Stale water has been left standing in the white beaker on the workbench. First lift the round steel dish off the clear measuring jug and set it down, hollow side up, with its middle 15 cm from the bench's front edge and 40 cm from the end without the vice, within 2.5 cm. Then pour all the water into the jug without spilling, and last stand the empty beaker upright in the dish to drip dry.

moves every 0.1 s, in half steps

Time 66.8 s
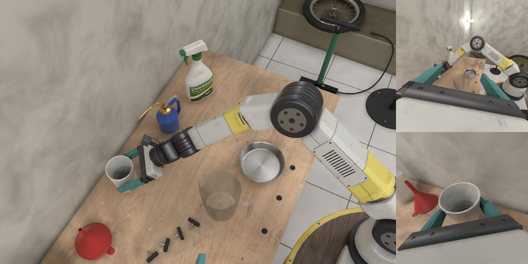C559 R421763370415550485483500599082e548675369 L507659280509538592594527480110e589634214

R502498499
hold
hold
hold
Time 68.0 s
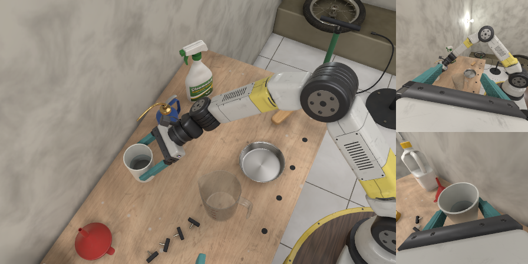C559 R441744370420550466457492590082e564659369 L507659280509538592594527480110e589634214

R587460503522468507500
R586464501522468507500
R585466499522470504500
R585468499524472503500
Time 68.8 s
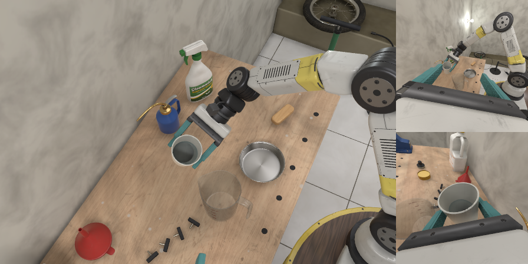C559 R477731370435561455426462556082e586643362 L507659280509539592594527480110e589634214

R571486486522478500500
R560492481521482501500
R542498481518486500500
R525502483511490499500
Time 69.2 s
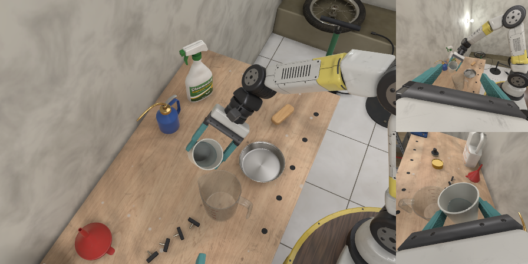C559 R490730367441568457420455539082e594638355 L507659280509539592594527480110e589634214

R512502489504494500500
hold
hold
hold
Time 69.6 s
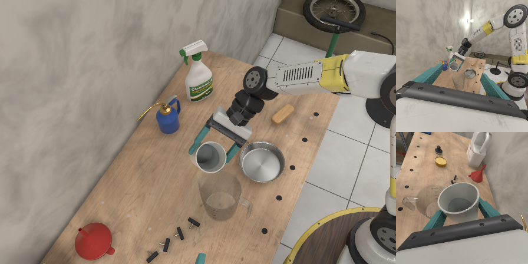C559 R491730365442569456419454536082e594637355 L507659280509539592594527480110e589634214

R501498497506498504500
R500498496514496506500
R500498491521494510500
R502498490525492514500
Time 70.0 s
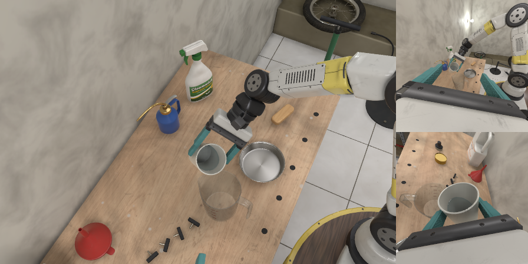C559 R491730365441570460419450531082e596636353 L507659280509539592594527480110e589634214

R503500489526490516500
R503500489526490516500
R502498490525490514500
R501498493523490515500
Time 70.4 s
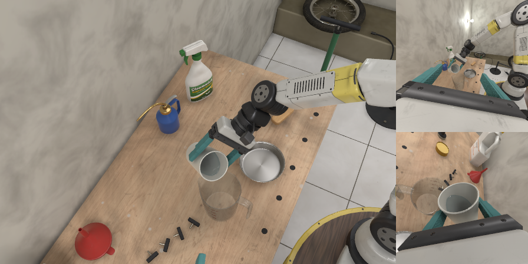C559 R491731362435570470425435512082e600634349 L507659280509539592594527480110e589634214

R499498494522492516500
R498496496521492514500
R497496499520492512500
R497498499517494511500
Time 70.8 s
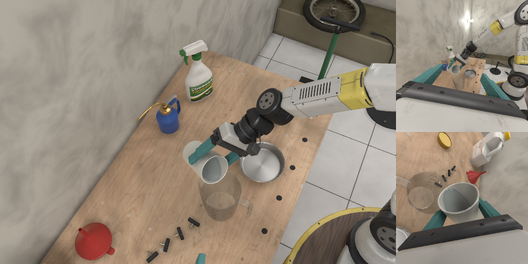C559 R490731362429567477432427496082e602633347 L507659280509539592594527480110e589634214

R497496499514494511500
R496494502513494512500
R496496505513494512500
R495496503515494512500
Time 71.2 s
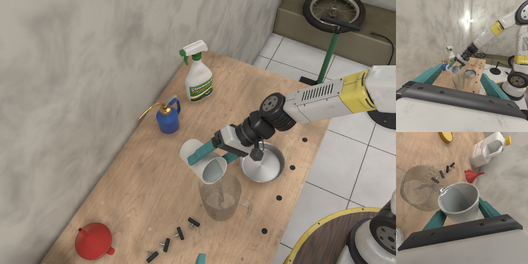C559 R488730362425563480439422485082e603633347 L507659280509539592594527480110e589634214

R496496500515494512500
R499494498513494512500
R501494497513494512500
R502494495513494512500
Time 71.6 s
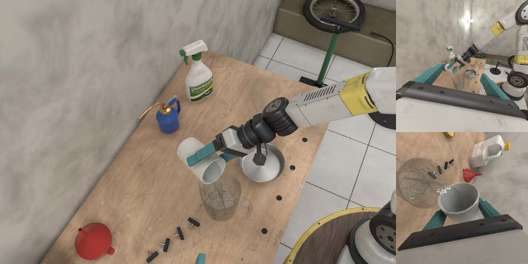C559 R487730362420558483447419474082e603633347 L507659280509539592594527480110e589634214

R502494495514494513500
R502492495514494513500
R504492494514494513500
R504490491515494512500
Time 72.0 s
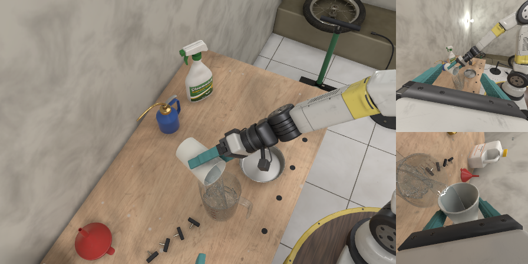C559 R487728361416552485456418464082e604633346 L507659280509539592594527480110e589634214

R506490490516494514500
R505490488515492517504
R505490488516492519500
R505488488519492519500
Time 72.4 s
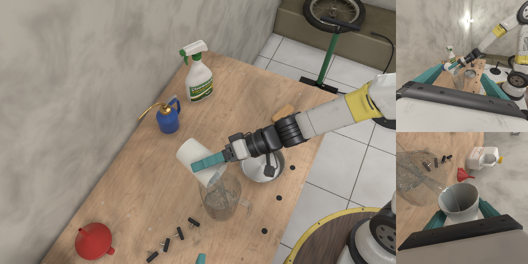C559 R488727359412545486466418454082e604632346 L507659280509539592594527480110e589634214

R507488487519490519500
R509488486517490520500
R509490491514492518500
R507492492511494512500
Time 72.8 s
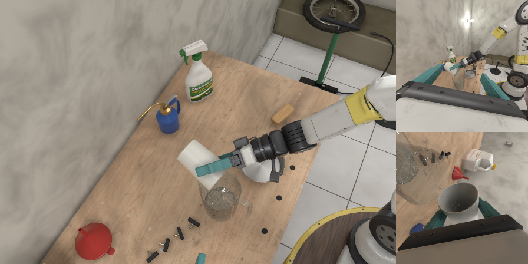C559 R489724356406532485483422440082e604633347 L507659280509539592594527480110e589634214

R504496495506498508500
hold
R502498499
hold
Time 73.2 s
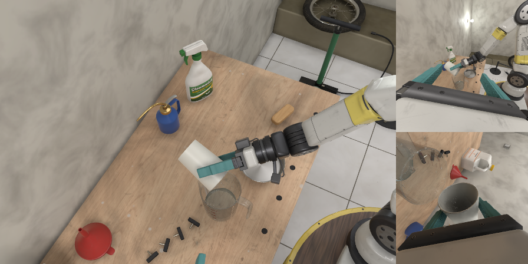C559 R489724356405529486486423438082e603633348 L507659280509539592594527480110e589634214

R502498499
hold
R503500501499500498500
R499502503495502494500
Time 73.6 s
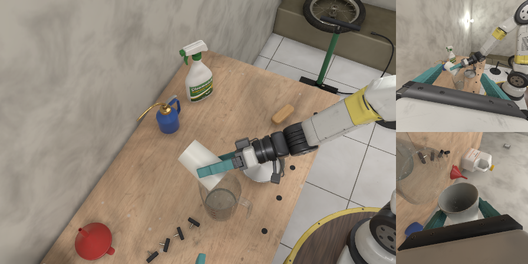C559 R489724356406530485485423438082e603633348 L507659280509539592594527480110e589634214

R498504505490504489500
R496508509484508481500
R497510513479510477500
R509506518476512479500
